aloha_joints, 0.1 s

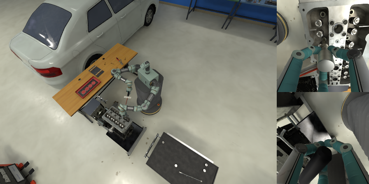R joints 103 24 -107 139 106 -95 12, 356 -84 902, 22 -1 -98, -67 73 -16, 2, tips 0 -3 144, 9 7 147, -9 7 147. L joints 90 26 -76 69 117 -120 -55, 648 199 972, 16 5 -99, 72 68 15, 15, tips 0 21 146, 12 -5 145, -12 -6 146. Torso joints 320. Base. Camera 697 809 2515, -25 -43 -87, -78 62 -9
[1.568, 0.448, -1.333, 1.201, 2.043, -2.097, -0.960, 0.11, 0.000, 0.021, 0.146, 0.012, -0.005, 0.145, -0.012, -0.006, 0.146, 1.805, 0.410, -1.870, 2.435, 1.853, -1.659, 0.217, 0.01, 0.000, -0.003, 0.144, 0.009, 0.007, 0.147, -0.009, 0.007, 0.147, 0.320, 0.000, 0.000, 0.000]

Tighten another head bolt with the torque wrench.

[1.589, 0.450, -1.345, 1.215, 2.057, -2.104, -0.907, 0.18, 0.001, -0.014, 0.123, -0.018, 0.023, 0.113, 0.014, 0.013, 0.125, 1.828, 0.463, -1.851, 2.426, 1.886, -1.661, 0.116, 0.00, 0.000, -0.002, 0.143, 0.009, 0.005, 0.146, -0.009, 0.004, 0.146, 0.320, 0.000, 0.000, 0.000]
